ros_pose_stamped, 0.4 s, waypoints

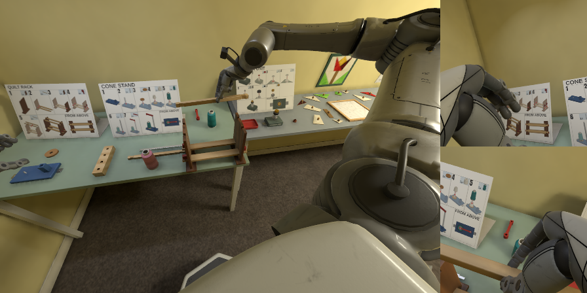R 614 -313 320, 6 42 -91, 94 -33 -9, 3, tips 16 38 134, 17 65 135, 7 49 68, -12 47 60. L 633 306 324, 63 -28 -73, -78 -24 -58, 45, tips 14 -20 134, 25 -81 135, 7 -81 135, -11 -82 132. Base. Head -30 47. Camera 124 -40 635, 59 -34 -73, -50 -87 0
right_pose: {position: {x: 0.6144, y: -0.3125, z: 0.3197}, orientation: {x: -0.803, y: -0.556, z: -0.146, w: 0.159}}
right_gripper: {position: 0.0031}
right_thumb: {thumb_x: 0.0165, thumb_y: 0.0378, thumb_z: 0.1337}
right_index: {index_x: 0.0168, index_y: 0.0654, index_z: 0.1349}
right_middle: {middle_x: 0.0075, middle_y: 0.0489, middle_z: 0.0676}
right_ring: {ring_x: -0.0116, ring_y: 0.0469, ring_z: 0.0598}
left_pose: {position: {x: 0.6325, y: 0.3061, z: 0.3244}, orientation: {x: -0.703, y: 0.609, z: -0.352, w: 0.108}}
left_gripper: {position: 0.0452}
left_thumb: {thumb_x: 0.0136, thumb_y: -0.0198, thumb_z: 0.1336}
left_index: {index_x: 0.0248, index_y: -0.0815, index_z: 0.1350}
left_middle: {middle_x: 0.0065, middle_y: -0.0810, middle_z: 0.1349}
left_ring: {ring_x: -0.0111, ring_y: -0.0822, ring_z: 0.1316}
base: {forward: 0.0000, left: 0.0000, turn_left: 0.000}
head: {pan: -0.522, tilt: 0.820}

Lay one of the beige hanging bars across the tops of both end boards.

right_pose: {position: {x: 0.6179, y: -0.3073, z: 0.2631}, orientation: {x: -0.804, y: -0.539, z: -0.117, w: 0.223}}
right_gripper: {position: 0.0000}
right_thumb: {thumb_x: 0.0175, thumb_y: 0.0663, thumb_z: 0.1217}
right_index: {index_x: 0.0228, index_y: 0.0362, index_z: 0.1217}
right_middle: {middle_x: 0.0074, middle_y: 0.0484, middle_z: 0.0679}
right_ring: {ring_x: -0.0116, ring_y: 0.0470, ring_z: 0.0598}
left_pose: {position: {x: 0.6322, y: 0.3064, z: 0.3245}, orientation: {x: -0.703, y: 0.609, z: -0.352, w: 0.109}}
left_gripper: {position: 0.0454}
left_thumb: {thumb_x: 0.0134, thumb_y: -0.0197, thumb_z: 0.1336}
left_index: {index_x: 0.0248, index_y: -0.0816, index_z: 0.1350}
left_middle: {middle_x: 0.0065, middle_y: -0.0816, middle_z: 0.1349}
